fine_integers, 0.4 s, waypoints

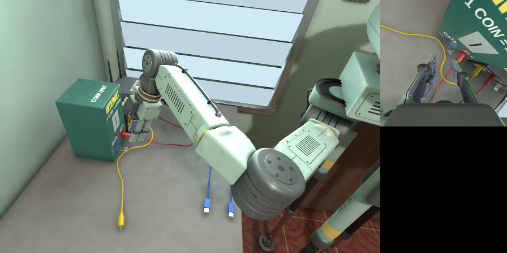R 738 164 104, 31 10 -95, 77 -61 19, 30. Base. Camera 416 606 597, 24 -72 -65, -92 -38 8
73776,16408,10373,27304,13646,5030,3031,0,0,0

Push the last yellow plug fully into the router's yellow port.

69505,27261,10076,21835,21197,4512,3033,12,-2,1
